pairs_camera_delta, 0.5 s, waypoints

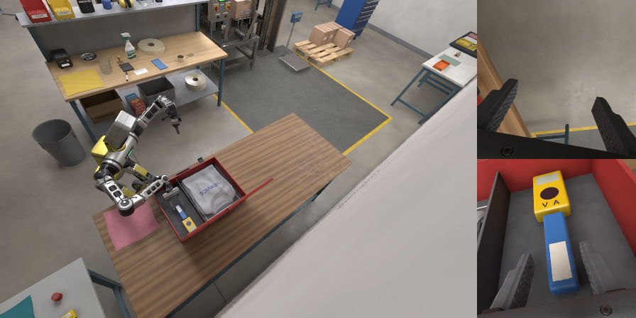R -418 325 1516, 45 89 8, -78 44 -45, 52. L -471 -240 1723, 4 61 79, -19 -77 61, 85. Base. Camera 1512, 13 -59 -80

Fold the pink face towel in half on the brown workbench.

R: position x=+12 y=-58 z=-55 rotation rx=+8.3 ry=-19.2 rz=+0.4 grip=-5 | L: position x=+0 y=+0 z=+0 | base forward=+0 left=+0 turn_left=+0.0
